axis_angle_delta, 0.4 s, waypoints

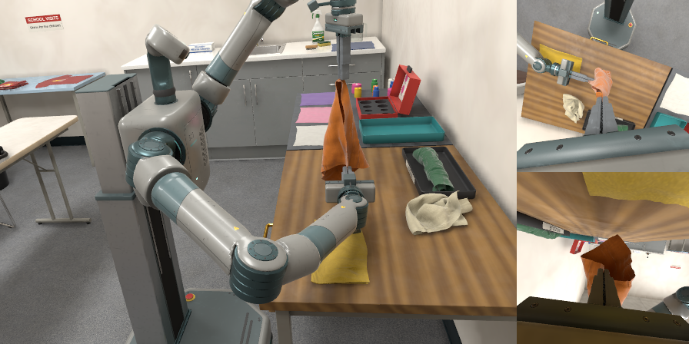R 574 11 938, 0 100 -4, -100 0 0, 2. L 568 71 1215, 0 0 -100, -45 89 0, 2. Base. Camera 519 -1170 1497, -16 89 -42, 99 14 -9

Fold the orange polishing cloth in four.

right position: -0.5 -1.2 2.2; rotation: -1.00 -0.01 -0.01 7.3; gripper: 0.0
left position: -0.6 1.1 -0.3; rotation: 0.00 0.00 -1.00 14.2; gripper: 0.3
base: 0.0 0.0 0.0
